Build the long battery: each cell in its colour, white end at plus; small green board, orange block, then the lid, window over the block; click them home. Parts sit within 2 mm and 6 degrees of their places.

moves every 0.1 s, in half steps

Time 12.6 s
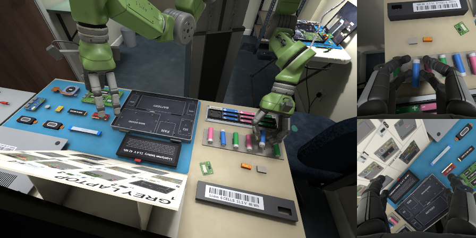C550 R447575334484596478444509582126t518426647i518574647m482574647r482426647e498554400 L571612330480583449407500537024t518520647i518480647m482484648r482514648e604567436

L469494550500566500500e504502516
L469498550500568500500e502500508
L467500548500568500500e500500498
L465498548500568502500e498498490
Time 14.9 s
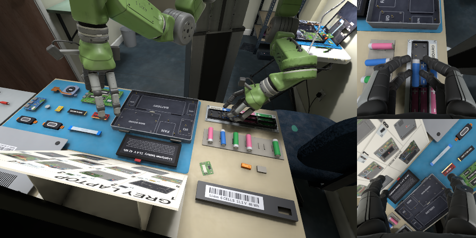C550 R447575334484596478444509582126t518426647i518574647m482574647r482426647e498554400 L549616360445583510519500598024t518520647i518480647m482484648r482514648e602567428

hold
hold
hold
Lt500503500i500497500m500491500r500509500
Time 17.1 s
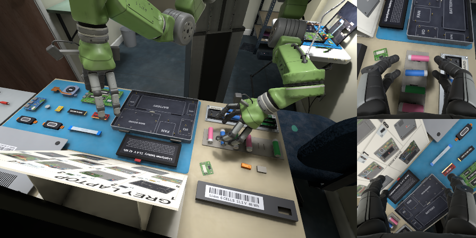C550 R447575334484596478444509582126t518426647i518574647m482574647r482426647e498554400 L538610336442581506510500600073t518544647i518456647m482455646r482545647e596561407

hold
hold
hold
L500518502
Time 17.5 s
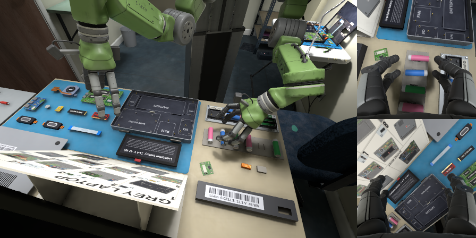C550 R447575334484596478444509582126t518426647i518574647m482574647r482426647e498554400 L538611336442581505510500600073t518545647i518456647m482455646r482545647e596561407

L500536502
L502538502
L502530504500500500500
L502516504
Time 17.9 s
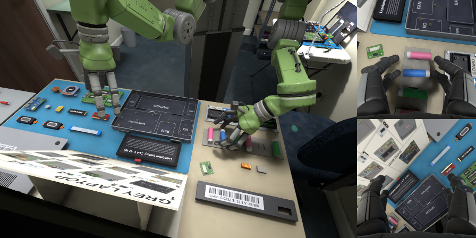C550 R447575334484596478444509582126t518426647i518574647m482574647r482426647e498554400 L538618336442581506510500600073t518545647i518456647m482455646r482545647e596562406

hold
L502500502500500500500
hold
L500498502
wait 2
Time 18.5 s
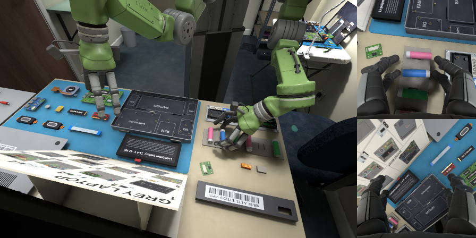C550 R447575334484596478444509582126t518426647i518574647m482574647r482426647e498554400 L538619336442581506510500600073t518545647i518456647m482455646r482545647e595562406

hold
Lm500513500r500485500
hold
Lm500513500
Lm500513500r500485498
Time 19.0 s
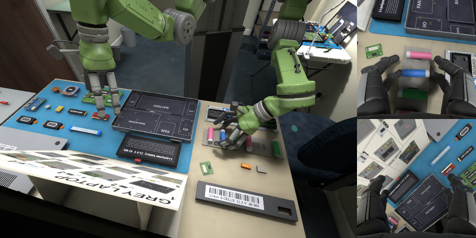C550 R447575334484596478444509582126t518426647i518574647m482574647r482426647e498554400 L538619336442581506510500600073t518545647i518456647m482461647r482538648e595562406

Lm500514499r500484498
hold
hold
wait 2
L502478502
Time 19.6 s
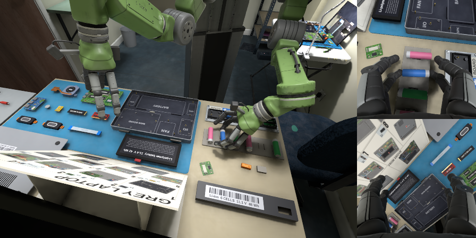C550 R447575334484596478444509582126t518426647i518574647m482574647r482426647e498554400 L538618336442581506510500600073t518545647i518456647m482461648r482537648e595562406

L504456504500494500500
L510456518500476498500
L516470536502454498500
L520484544502442498500
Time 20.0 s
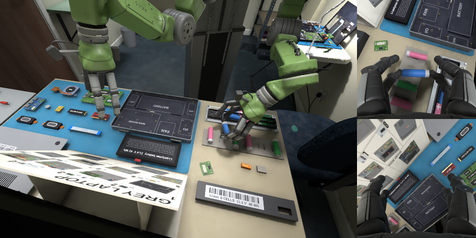C550 R447575334484596478444509582126t518426647i518574647m482574647r482426647e498554400 L540611340443582493486499599073t518545647i518455647m482461648r482537648e598564416

L521494546502438498500
L520498544502438498500
L520500542502438498500e527512588
L518500542500436498500e529506578
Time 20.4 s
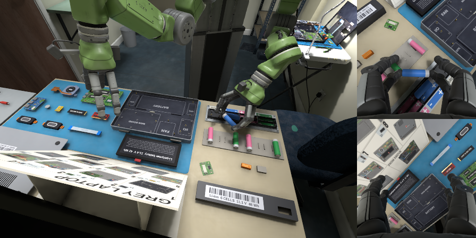C550 R447575334484596478444509582126t518426647i518574647m482574647r482426647e498554400 L545610348454583469443499582073t518545647i518455647m482461648r482537648e603567436

L518500542502436498500e533500566
L518498542502436498500e533494552
L518500542502438498500e532494536
L518500542502440498500e528494522
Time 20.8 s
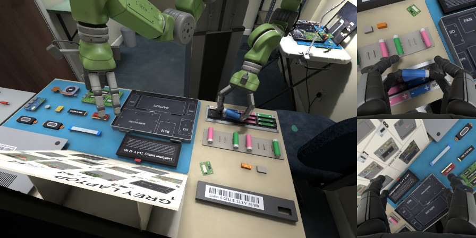C550 R447575334484596478444509582126t518426647i518574647m482574647r482426647e498554400 L549610357474584453412499547073t518545647i518455647m482461648r482537648e610566447

L518500538502442498500
L514500528500454498500
L508500518500470498500
L504500510500484500500
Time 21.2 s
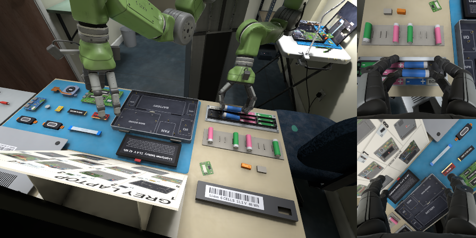C550 R447575334484596478444509582126t518426647i518574647m482574647r482426647e498554400 L552610362490585448402500520073t518545647i518455647m482461648r482537648e614565448

hold
hold
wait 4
L500510502502500500500
L500520502
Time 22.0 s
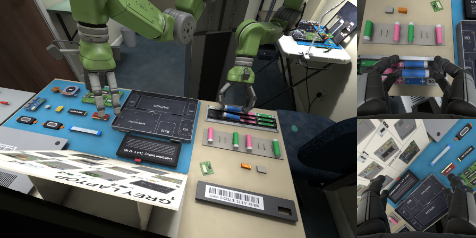C550 R447575334484596478444509582126t518426647i518574647m482574647r482426647e498554400 L552611362490585448402500519073t518545647i518455647m482461648r482537648e613565448

L500524500
L500520500
L502512502
hold
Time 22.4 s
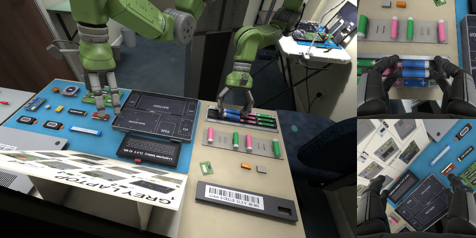C550 R447575334484596478444509582126t518426647i518574647m482574647r482426647e498554400 L552616361490585448402500519073t518545647i518455647m482461648r482537648e613566448

hold
Lt500501500i500499500m500494500r500510500
Lm500489500r500516500
Lm500485500r500517500
